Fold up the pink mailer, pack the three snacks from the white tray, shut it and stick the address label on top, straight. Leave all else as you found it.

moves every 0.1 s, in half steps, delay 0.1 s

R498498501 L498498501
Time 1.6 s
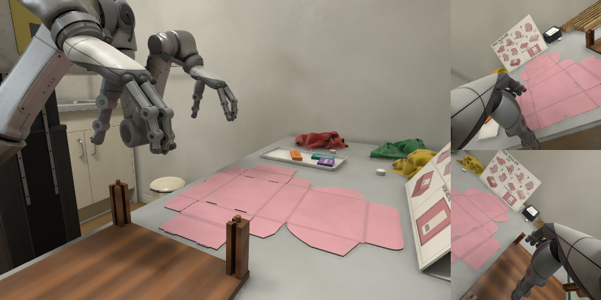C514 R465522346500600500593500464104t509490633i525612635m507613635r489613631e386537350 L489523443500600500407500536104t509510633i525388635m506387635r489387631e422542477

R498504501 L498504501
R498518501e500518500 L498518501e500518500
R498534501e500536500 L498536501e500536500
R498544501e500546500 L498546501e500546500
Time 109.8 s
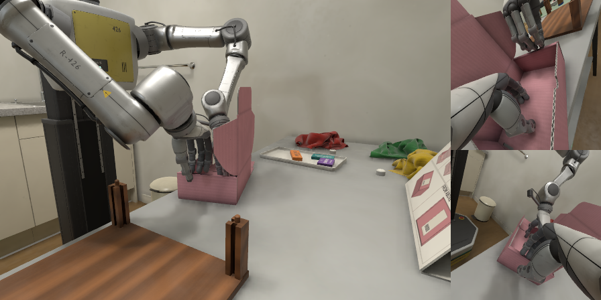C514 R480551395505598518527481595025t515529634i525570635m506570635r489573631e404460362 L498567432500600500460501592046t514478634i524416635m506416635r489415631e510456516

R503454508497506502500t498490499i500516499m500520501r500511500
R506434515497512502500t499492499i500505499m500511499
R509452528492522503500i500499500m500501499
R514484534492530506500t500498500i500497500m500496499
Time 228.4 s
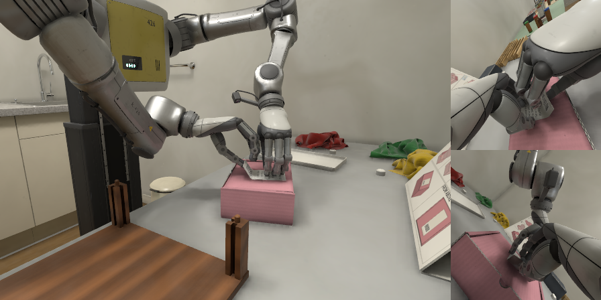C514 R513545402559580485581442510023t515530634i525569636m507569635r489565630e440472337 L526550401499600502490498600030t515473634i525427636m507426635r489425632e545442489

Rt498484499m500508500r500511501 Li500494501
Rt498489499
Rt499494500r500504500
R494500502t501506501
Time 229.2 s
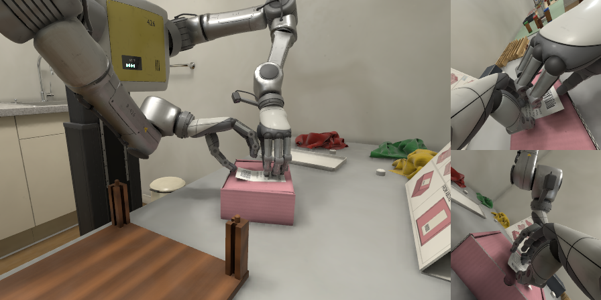C514 R509546403559580484581442510041t514521634i525578635m507579635r489579631e436475336 L526550401500600502491498600030t515473634i525426636m507426635r489425632e546442489

R470500509
R477498509
R488498503
R497500502
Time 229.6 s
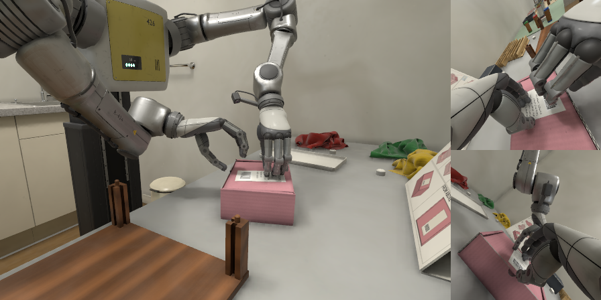C514 R503546404559579484581442510040t514522634i525578635m507579635r489579631e433478335 L526550401500600502491498600030t515473634i525426635m507427635r489425632e545442489

Li500497501m499499502
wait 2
Li500497501
R504500502 Lm500498502
hold
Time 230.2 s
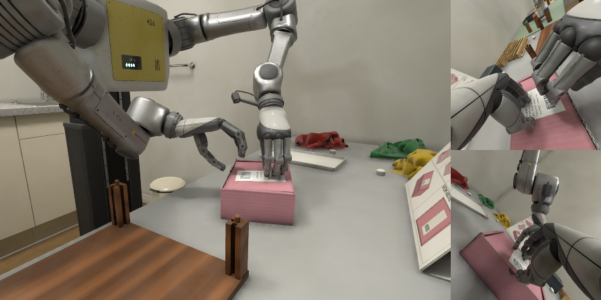C514 R503546404559580484581442510040t514522634i525578635m507579635r489579631e433478335 L526550401500600502491498600030t515473634i525426635m506427635r489425632e545442489

hold
Li500498501
hold
R501498502499500503500
R503496501505504514500
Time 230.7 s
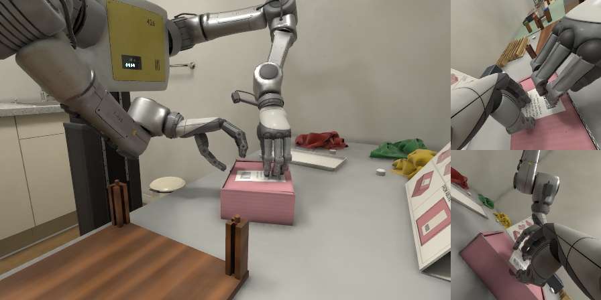C514 R504546404558580484581443510040t514522634i525578635m507579635r489579631e433478335 L526550401500600502491498600030t515473634i525426636m506427635r489425632e545442489

R504494499510508525500 Lm500497502
R506492498511510531500e516456499 Lm500497501
R506490498511512534500e521448498
R507490500511512534500e523448501 Li500498500
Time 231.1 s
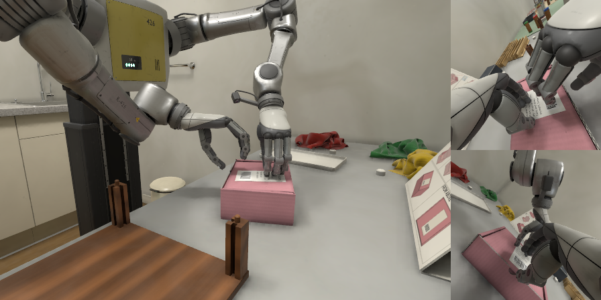C514 R504545403539591488592460500040t514522634i525578635m507579635r489579631e436470335 L526550401500600502491498600030t515473634i525426636m506427635r489425632e546442489

R506492498512512533500e518450502
R506494498512512533500e519448504
R506494498511512534500 Lm500497502
R506494498511510534500
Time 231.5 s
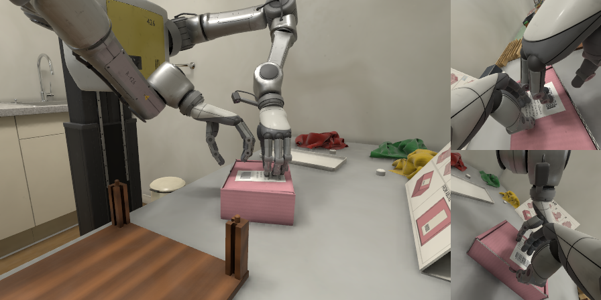C514 R504545403515599494598484489040t514522634i525578635m507579635r489579631e440460336 L526550401500600502491498600030t515473634i525426635m506427635r489425632e546442489

R508494497511510531500
R514510495510510525500e526460514 Li500499501
R518526495505508518500e527488515
R511534498502504511500e518510509 Lm500496502
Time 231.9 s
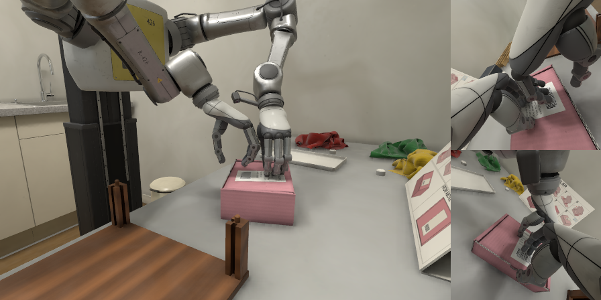C514 R506547402496600500598504483040t514522634i525578635m507579635r489579631e445453338 L526550401500600502491498600030t515473634i525426636m507427635r489425632e546442489

R498532501 L500512507
R481520503 L487512509
R468510507 L472512512i500500499
R472510505m499500500 L463510513e493498483
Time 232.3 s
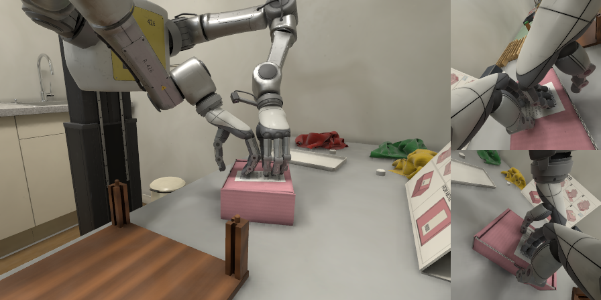C514 R504551403496600501598504482041t514522634i525580635m507579635r489579631e444456338 L524550402500600502490499599031t515473634i525425636m506425635r489425632e546443489

Ri499498500 L469510511e493498483
R491508501 L495508503e496498491
Ri499495500 L519508499i500501501m501498502e498504494
Ri499494500 L535506498e500500500
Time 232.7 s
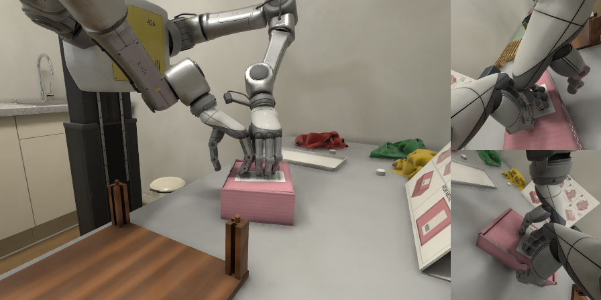C514 R502551403496600501598504482042t514522634i525582635m506579635r489579631e443457338 L522550402500600502491498600030t515473634i525426635m507427635r489425632e545442487

Ri500494500 L544506497503500501500e501502502
Ri500494500 L544508497i500499500m500495502e501504502
L542508498i500498500e499506496
L527508501i500497500
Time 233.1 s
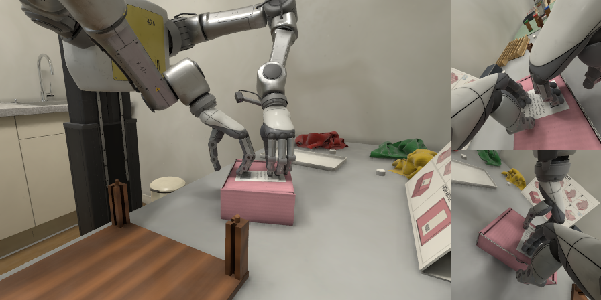C514 R502551403496600501598504482041t514522634i525580636m506579635r489579631e443457338 L530550400500600503491497600028t515473634i525428635m507428635r489425632e545441488

L514508503m499494503
Ri500495499 Li500497501m499493503
Li500497501
R496500501t500498500i499498499m500502500r500503500 L503500505t500501500i500495501m500491503r500499500
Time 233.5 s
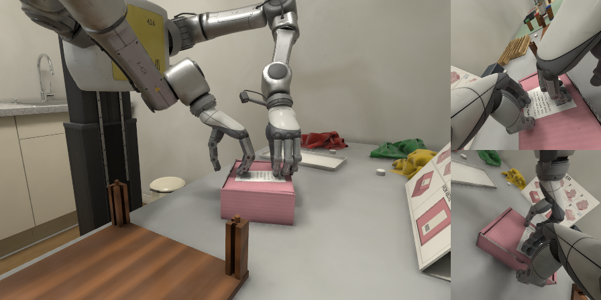C514 R502551403496600501598504482040t514522634i525577635m506579635r489579631e443457338 L531550400500600503491497600029t515473634i525427635m506428635r489425632e545441488

R496458493t499495500i499504500m501506500r500506500 L507464510t499505500i500491501m500487503r500495500
R497414478499498498500t499492500i500511500m501511500r500509500e469424487 L510424518500496500500t499508500i500489500m500483502r500492500
R492410445499496491500t498490500i501514500m500511500r500510500e433418473 L521416549496488498500t498510500i500491500m500490499r500490500
R485436411498496487500t498489500i501513500m500510500r500510500 L533440581493482497500t498510500i500492500m500495498r500490500
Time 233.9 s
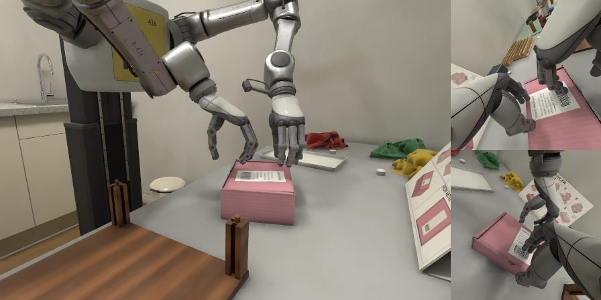C514 R502538397498600500599502483058t513514634i525587635m507590635r488589631e436445334 L534539405500600502487498599051t513480634i525415636m506411637r489417632e545430494

R487456388497496485500t498489500i500512500m500509500r500510500 L547464598491480497500t498511499i500492499m500496498r500489500
R489466380496496483500r500507500 L555478603491478497500t498511499i500491499m500493499r500489500
R489470380498496482500e378486477 L556482604491478497500t498510500i500491500m500492500r500491499e510512629
R487472381498496482500e387488487 L553482604491478497500t499506500e501510623
